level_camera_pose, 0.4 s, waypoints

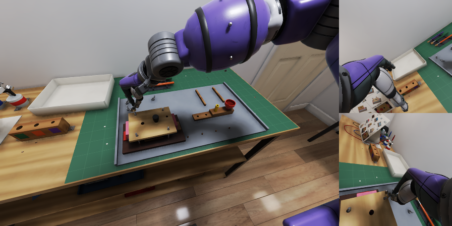R -122 294 309, -9 100 5, -85 -10 52, 0, tips 15 39 124, 16 52 126, 6 45 63, -10 42 56. L -433 95 201, 0 100 0, 24 0 -97, 96, tips 15 12 123, 21 -106 124, 4 -106 125, -13 -107 122. Base. Head -14 48. Camera 423, 0 74 67, 100 0 0
R470573327491600505415490552000t500500500i500500500m500500500r500500500 L392524300500600500524500403096t500500500i500500500m500500500r500500500 B500500500 E500500

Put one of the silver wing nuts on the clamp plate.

R470575327t502511496i502490496
